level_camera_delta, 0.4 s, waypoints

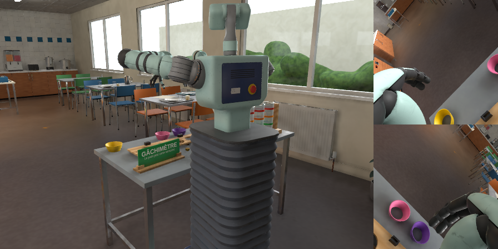R 6 197 1782, 0 100 0, -63 0 78, 38, tips 13 14 104, 18 64 106, 4 65 105. L -175 198 1666, 0 100 0, 63 0 -78, 81, tips 13 23 96, 18 -101 97, 3 -102 98. Base. Camera 621, 0 25 97, 100 1 0

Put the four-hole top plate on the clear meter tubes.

R500594500499500500500t500500501i500500500m500500501 L500594500t500500500m500499500 B500500500
